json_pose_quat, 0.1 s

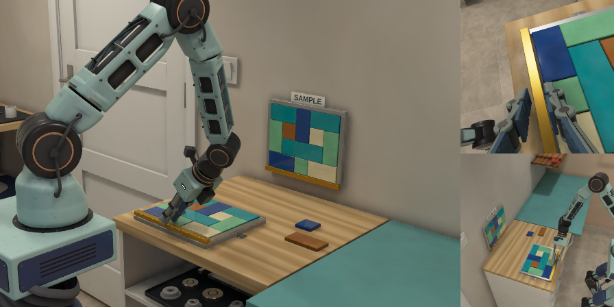R 426 97 47, 1 65 -76, 100 -2 0, 21. Base. Camera -573 -982 640, 72 63 -28, 66 -75 2
{"arm": {"position": [0.426, 0.097, 0.047], "rotation": [0.242, -0.671, -0.657, -0.244], "gripper": 0.021}, "base": [0.000, 0.000, 0.000]}

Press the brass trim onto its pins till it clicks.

{"arm": {"position": [0.426, 0.096, 0.044]}}
